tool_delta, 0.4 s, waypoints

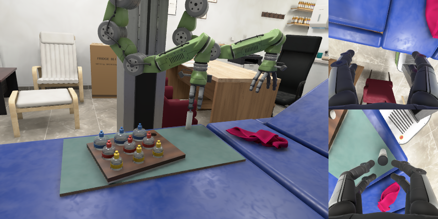R 162 293 908, 0 100 0, 24 0 97, 37, tips 19 -27 147, 18 26 146, -18 26 147, -18 -26 147. L 545 248 1116, 0 100 0, -84 0 -54, 126, tips 18 74 147, 18 -74 147, -18 -74 147, -18 74 147. Base. Camera 1134, 3 34 94, 100 -7 0

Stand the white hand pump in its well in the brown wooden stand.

R500500540500500500490t500506498i500492498m500491497r500509498 L500500500 B500500500
